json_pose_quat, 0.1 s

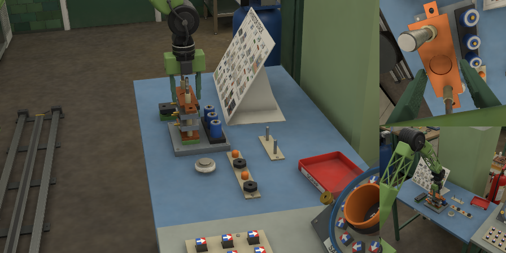R 771 5 147, 0 0 -100, 100 0 0, 60. Base. Camera 592 -1401 793, 11 88 -46, 99 -16 -5
{"arm": {"position": [0.771, 0.005, 0.147], "rotation": [0.001, -0.707, -0.707, 0.000], "gripper": 0.060}, "base": [0.000, 0.000, 0.000]}

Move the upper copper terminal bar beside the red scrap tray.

{"arm": {"position": [0.771, 0.006, 0.147], "gripper": 0.020}}
